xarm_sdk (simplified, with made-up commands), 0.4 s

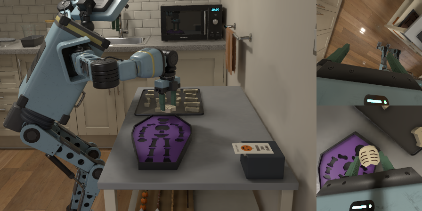R 398 -456 73, 0 0 -100, 90 44 0, 55. L 376 441 321, 0 0 -100, 0 -100 0, 110. Base. Camera -89 -1840 555, 29 91 -31, 95 -31 -3
right.set_servo_cartesian([398.4, -456.2, 72.9, -180.0, -0.1, 116.3])
right.set_gripper_position(425)
left.set_servo_cartesian([376.4, 440.5, 321.5, 180.0, 0.0, 0.1])
left.set_gripper_position(850)
base.move(0.0, 0.0, 0.0)

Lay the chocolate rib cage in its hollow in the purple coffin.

right.set_servo_cartesian([356.8, -517.6, 72.0, -179.8, -0.3, 90.2])
right.set_gripper_position(397)
left.set_servo_cartesian([376.5, 440.6, 321.4, 180.0, 0.0, 0.1])
base.move(0.0, -0.3, 0.0)
